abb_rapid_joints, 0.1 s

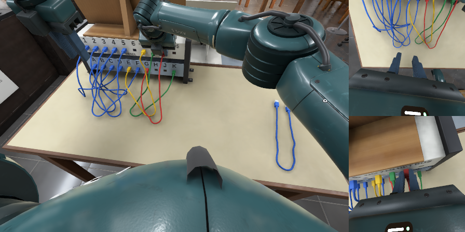R joints 96 -19 -101 40 -110 68 -115, 638 130 160, 60 0 -80, 0 -100 1, 13. L joints 134 65 -114 112 -73 90 -146, 421 300 262, 18 -4 -98, -18 -98 0, 30. Torso joints 341. Base. Head 8 52. Camera 104 10 462, 61 9 -79, 14 -99 0
T_ROB_R: MoveAbsJ [95.9,-18.5,-100.8,40.0,-109.6,68.4,-115.0], vmax, fine, tool0;
T_ROB_R: g_MoveTo 12.9;
T_ROB_L: MoveAbsJ [133.9,65.2,-113.9,112.1,-73.4,89.9,-146.1], vmax, fine, tool0;
T_ROB_L: g_MoveTo 30.1;
Set_torso [341.4];
Set_base [0.0,0.0,0.0];
Set_head [8.0,52.0];

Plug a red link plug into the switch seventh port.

T_ROB_R: MoveAbsJ [95.9,-18.4,-101.0,40.3,-110.0,68.1,-114.6], vmax, fine, tool0;
T_ROB_R: g_MoveTo 27.9;
